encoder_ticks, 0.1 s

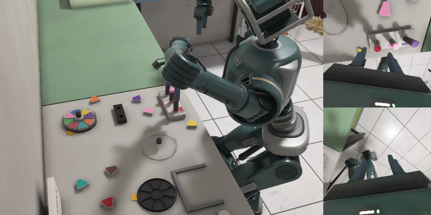R joints 139 83 -110 124 -68 111 -125, 305 -358 173, -1 0 -100, -20 -98 0, 60. L joints 131 28 -113 123 -60 71 -89, 327 77 115, 1 0 -100, 16 -99 0, 59. Torso joints 255. Base. Camera 128 1138 938, 18 -74 -64, -97 -24 0
3633,2994,796,3454,1272,3313,626,60,3539,2370,763,3445,1365,2859,1039,59,255,0,0,2048

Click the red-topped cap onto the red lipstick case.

3633,2994,796,3453,1271,3313,626,60,3587,2382,801,3438,1431,2905,1029,62,255,0,0,2048
